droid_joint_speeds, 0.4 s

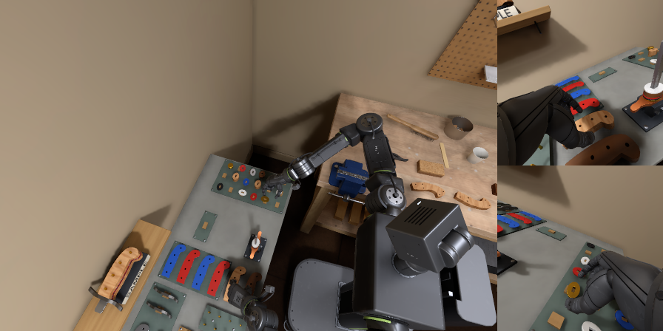R joints 100 85 -121 128 48 -33 77, 448 -260 55, 6 42 -91, 100 -8 3, 26, tips 13 13 104, 13 66 105, 5 37 62, -8 34 55, -18 32 50. L joints 107 58 -125 128 42 -37 97, 474 122 83, 0 -40 -92, -99 12 -5, 24, tips 13 -14 104, 13 -64 106, 6 -36 62, -8 -34 55, -18 -33 50. Torso joints 741. Base. Camera 409 237 1122, 14 -50 -86, -97 -25 -1

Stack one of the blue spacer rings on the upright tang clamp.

[-0.11, 0.30, 0.10, -0.45, 1.16, 0.21, -1.45, 0.67, 0.000, 0.000, 0.000, 0.000, 0.000, 0.000, 0.000, 0.000, 0.000, 0.000, 0.000, 0.000, 0.000, 0.000, 0.000, 0.00, 0.00, 0.00, 0.00, 0.00, 0.00, 0.00, 0.71, 0.000, 0.000, 0.000, 0.000, 0.000, 0.000, 0.000, 0.000, 0.000, 0.000, 0.000, 0.000, 0.000, 0.000, 0.000, 0.000, 0.000, 0.000, 0.000]
